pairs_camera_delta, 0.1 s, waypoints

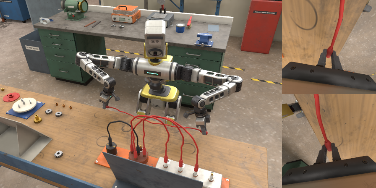R -241 82 1626, -22 73 65, -42 53 -74, 17. L 371 218 1406, 28 84 47, 35 -54 76, 17. Base. Camera 1070, -3 -82 -58

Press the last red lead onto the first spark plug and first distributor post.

R: position x=+5 y=-7 z=-18 rotation rx=-3.6 ry=+6.4 rz=-4.8 grip=-17 | L: position x=+0 y=-9 z=-17 rotation rx=+2.9 ry=-7.3 rz=+4.8 grip=-17 | base forward=+0 left=+0 turn_left=+0.0
